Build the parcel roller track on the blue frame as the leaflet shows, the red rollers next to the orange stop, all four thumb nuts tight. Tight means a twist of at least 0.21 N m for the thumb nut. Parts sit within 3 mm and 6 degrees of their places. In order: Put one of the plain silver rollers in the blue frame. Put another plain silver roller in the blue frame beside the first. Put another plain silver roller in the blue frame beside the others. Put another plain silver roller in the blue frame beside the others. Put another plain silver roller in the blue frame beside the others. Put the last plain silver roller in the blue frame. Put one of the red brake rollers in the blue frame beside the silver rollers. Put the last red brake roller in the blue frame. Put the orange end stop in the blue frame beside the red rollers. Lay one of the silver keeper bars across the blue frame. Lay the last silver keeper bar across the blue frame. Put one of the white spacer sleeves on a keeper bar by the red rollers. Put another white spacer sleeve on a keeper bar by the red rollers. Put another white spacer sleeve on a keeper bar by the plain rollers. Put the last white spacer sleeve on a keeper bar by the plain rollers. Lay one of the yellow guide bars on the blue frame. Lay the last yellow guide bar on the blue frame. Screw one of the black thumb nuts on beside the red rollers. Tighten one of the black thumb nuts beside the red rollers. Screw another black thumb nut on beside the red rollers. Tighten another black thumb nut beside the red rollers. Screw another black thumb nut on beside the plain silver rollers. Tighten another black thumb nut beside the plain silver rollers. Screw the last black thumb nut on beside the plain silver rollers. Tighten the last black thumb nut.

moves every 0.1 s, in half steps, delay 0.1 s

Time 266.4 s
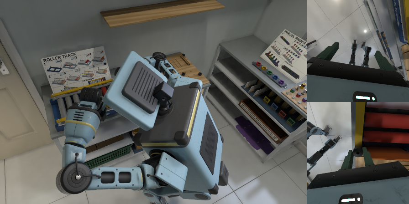C549 R469752472499600500460500592029e524710526 L449706385500600501531500595110e447670310

R502500501500612500500
R502500501500614500500e502494501
R502500501500614500500
R502502501500612500500
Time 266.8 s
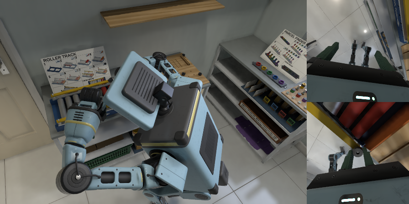C549 R469752472499600500531500595029e524710526 L449706385500600501531499595110e447670310

R502500501500612500500
R501502498500612500500e498496499
R501502498500612500500
R503502499500612500500
